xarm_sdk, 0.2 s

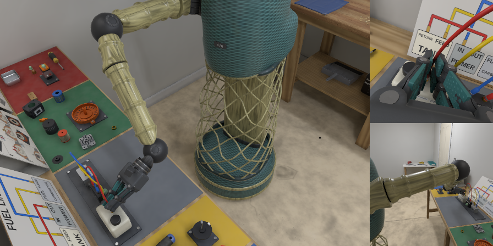R 999 43 112, 92 -18 -36, -19 -98 0, 8. Camera 1274 617 1039, -55 -44 -71, -56 82 -8
arm.set_servo_cartesian([998.8, 42.6, 111.6, 179.6, -69.1, -10.5])
arm.set_gripper_position(60)

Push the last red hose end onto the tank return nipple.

arm.set_servo_cartesian([1000.0, 43.2, 95.5, 179.7, -68.2, -10.4])
arm.set_gripper_position(0)
